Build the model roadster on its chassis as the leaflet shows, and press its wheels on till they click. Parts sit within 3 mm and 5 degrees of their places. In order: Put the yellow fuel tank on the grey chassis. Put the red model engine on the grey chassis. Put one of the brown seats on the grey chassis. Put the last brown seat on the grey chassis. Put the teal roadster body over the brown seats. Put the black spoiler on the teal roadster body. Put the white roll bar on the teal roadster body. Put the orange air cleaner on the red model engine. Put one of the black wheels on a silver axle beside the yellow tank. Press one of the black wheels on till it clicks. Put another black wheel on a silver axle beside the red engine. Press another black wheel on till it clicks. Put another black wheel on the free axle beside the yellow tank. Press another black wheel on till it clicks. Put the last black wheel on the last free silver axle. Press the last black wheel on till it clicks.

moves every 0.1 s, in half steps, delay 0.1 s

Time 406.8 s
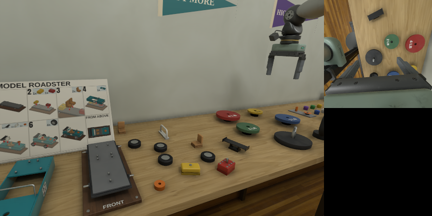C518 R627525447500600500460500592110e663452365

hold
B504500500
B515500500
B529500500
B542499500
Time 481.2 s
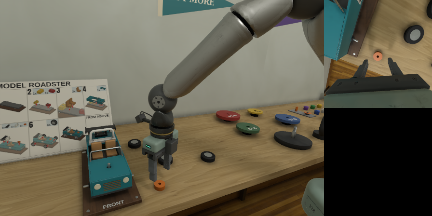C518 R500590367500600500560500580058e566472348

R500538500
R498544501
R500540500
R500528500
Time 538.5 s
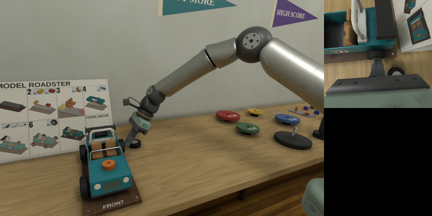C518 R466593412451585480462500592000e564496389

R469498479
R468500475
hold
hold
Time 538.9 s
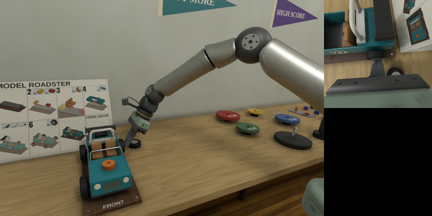C518 R466593412452586480462500593000e563497389

R497502499500500500500
hold
hold
hold
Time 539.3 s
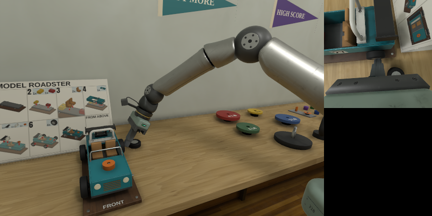C518 R466593412454587481462500592000e562496388

R492500494
hold
R497492497
R506478500
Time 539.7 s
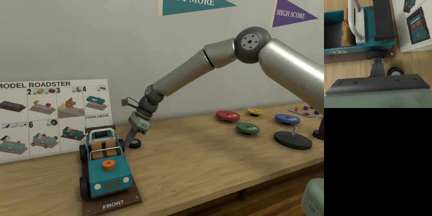C518 R466593412453586481462500593000e563496388

R518468504503494497500
R529466509508482487500
R528476507512470475540
R523496505520460467540
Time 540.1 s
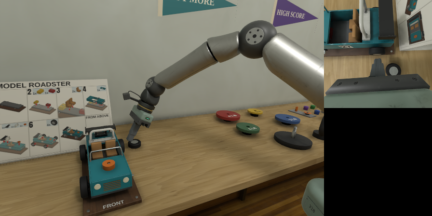C518 R470586413461590480454499589000e564493387

R518510502525454464540
R516514503530450464534
R515512507536450469500
R513510508537452472500
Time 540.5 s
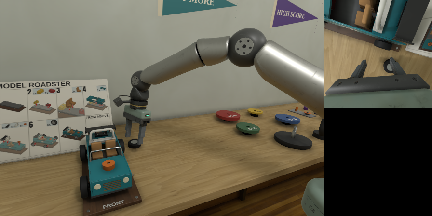C518 R474588414491599491425499567068e556498381

R511510509540452475500
R510510509541452479500
R507506508543452483500
R506506511546452486500
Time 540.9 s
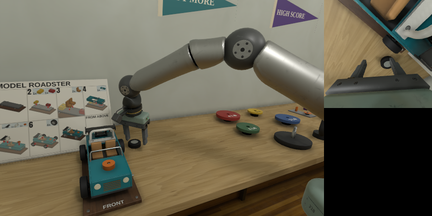C518 R477590416507597521406499535068e549499370

R503506509546450492500
R501504508546450497500
R500504511547452501500
R496502508548454504500
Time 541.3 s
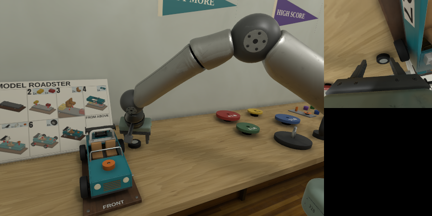C518 R477591419497584555400499497068e548494356

R496502506545456508500
R497502503537460510500
R496504506526470508500
R493506511517482505500
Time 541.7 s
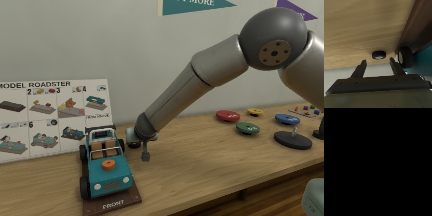C518 R477592420473563573406499466068e544496333

R493510515508492504500
hold
hold
hold
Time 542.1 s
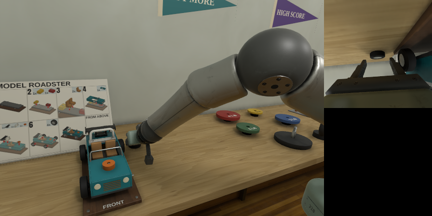C518 R475593422467559574408499460068e541504323

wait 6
R501500502
R503500503
hold
R500500500
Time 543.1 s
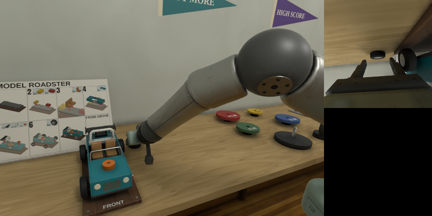C518 R476593422467559574408499460068e541505322

hold
R498502501
R496506508502498499500
R493514517
R488520525
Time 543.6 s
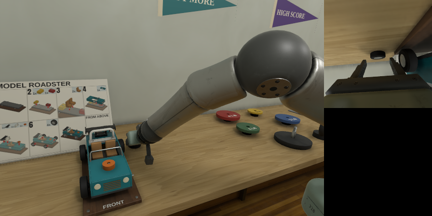C518 R475594423467558574408499460068e540506322

R484526533
R485524529
R490516520
R495506510
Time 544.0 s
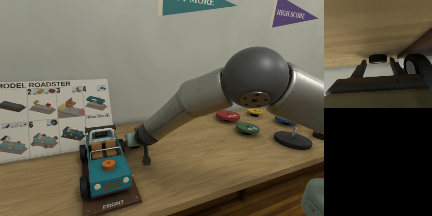C518 R472599429467558574408500460068e537511328

R497502503
hold
hold
R500500500500500500460
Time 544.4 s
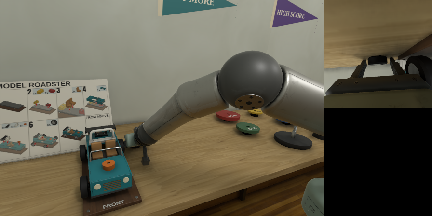C518 R472600431467558574409500460068e536512329

R500500500500500500460
R500500500500500500460
R500500500500500500490
R500500500500500500490
R500500500500500500490
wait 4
R500480500
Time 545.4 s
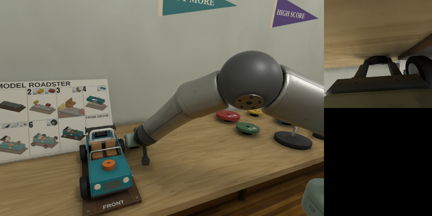C518 R472600431467558574408500460054e536512329

R502460499499502498500
R507448491492512496500e537418557
R514446480483522493500e547408581
R519464464473536488500e543430589
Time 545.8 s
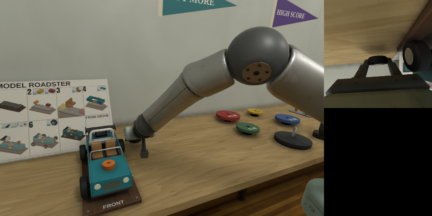C518 R473591429473561574406500465054e540503335

R525490451463546485500e528468579
R527506444457550487500
R528506441454552490500
R527506438453552493500
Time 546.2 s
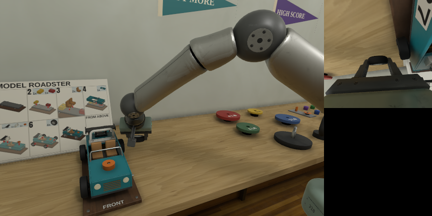C518 R478588418502581558400503498054e547493351

R525508436454552497500
R523508437454552501500
R519506438455552505500
R518504437455552509500
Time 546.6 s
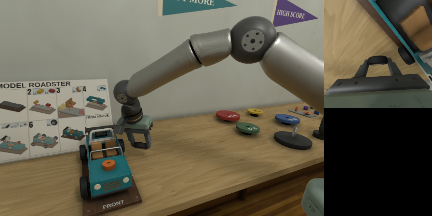C518 R483589405518596523406509534054e549495361

R516502435456550513500
R514502438457550517500
R511502439459552523500
R511500439460552526500
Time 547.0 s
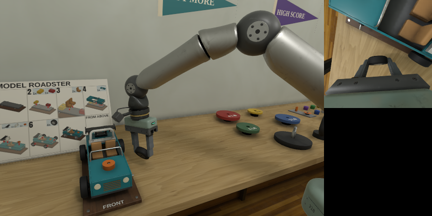C518 R486589391508599486423515562054e555490368

R509498440464550530500
R507498440467550533500
R506500443470548536500
R500508451476542534500
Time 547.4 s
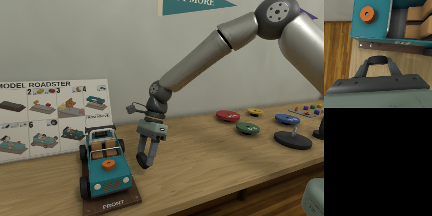C518 R487588377475590464446518582054e567480374

R494518460484534527500
R490526470490520514500
R487528481
R490520491500502500500
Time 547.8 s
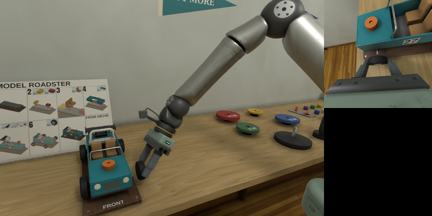C518 R485591369453580462461520590054e575479382

hold
R502502499
hold
hold
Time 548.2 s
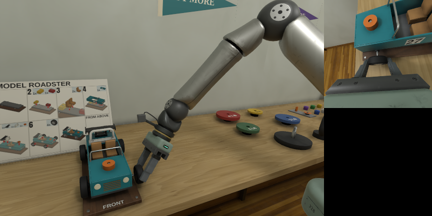C518 R484593368453580462461520590054e574481383

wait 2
R498500501
R496498499498500501500
R495498498
R493500498
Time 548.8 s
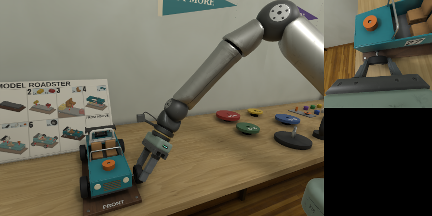C518 R484593368453580462461520590054e574481383

R492500496
R492500494
R490500495
R490500495
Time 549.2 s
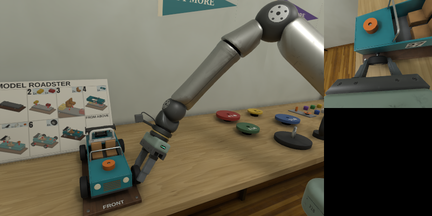C518 R482593367453580462461520590054e573481383

R490500497
R490500497
R492500496
R495500498501500502500
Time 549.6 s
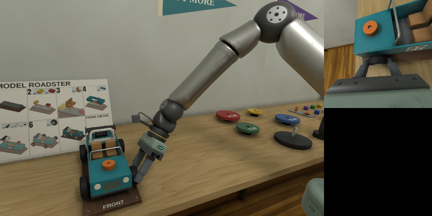C518 R480593367453580462461521590054e571482382

Re497498492
hold
hold
hold
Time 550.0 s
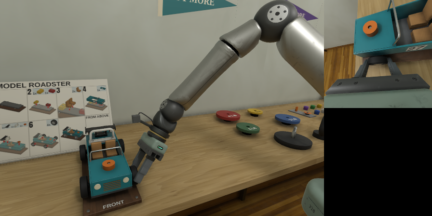C518 R480593367453580462461520590054e571482381

R497500499500500500510
R500500500
hold
hold
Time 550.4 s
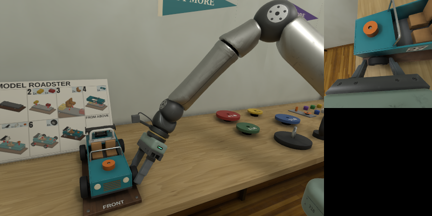C518 R480593367453580462461520590064e571482381

hold
hold
hold
R508488506
R517474513
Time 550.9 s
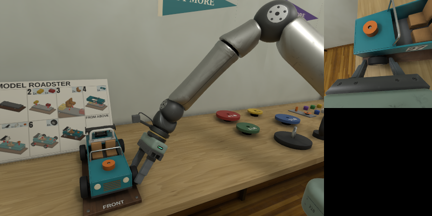C518 R481593367453580462461520590064e571482381

R529460522499498498500
R534458524499498496500
R526490514497500492500
R512530498496500489460
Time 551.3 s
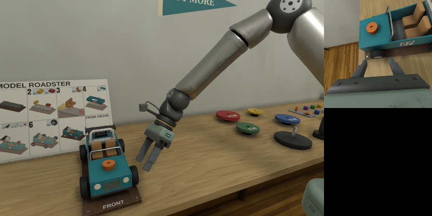C518 R487585371454580461461521590064e577476379

R496542489497498492460
R490530489499500498460
R493514492500500500476
R497506497
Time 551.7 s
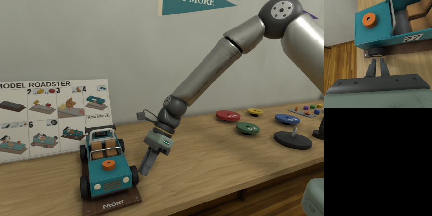C518 R486593369458581460462525589000e573479380

hold
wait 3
R496500499
R492500496
R490500495
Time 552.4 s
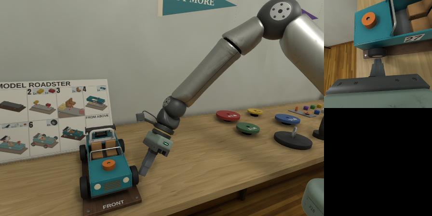C518 R486593369458581460462525589000e572480380

R490498495
R490498495
R487498494
R484500491
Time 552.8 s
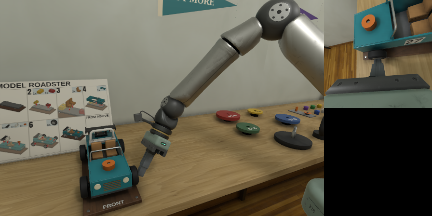C518 R484593369459582460462525589000e571481379

R480500490
R476498487
R473498484
R470498481
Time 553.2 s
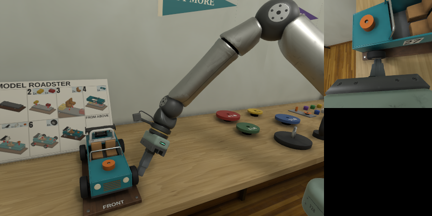C518 R484593369460582460462525589000e570481379

R467498478
R497502499500500500500
hold
hold
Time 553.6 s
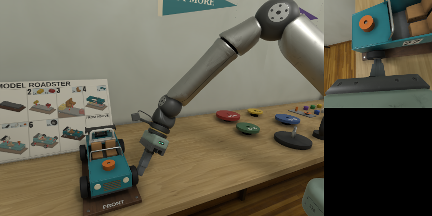C518 R484593369461583461463525589000e570481378

hold
hold
hold
R501488502
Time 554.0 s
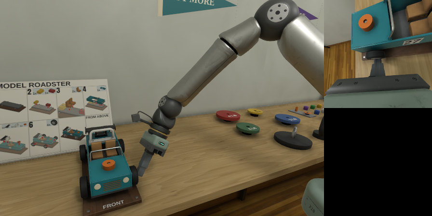C518 R484593369461583461463525589000e569481378

R507472508
R517452518
R523434524500500500540
R522414522500500500540
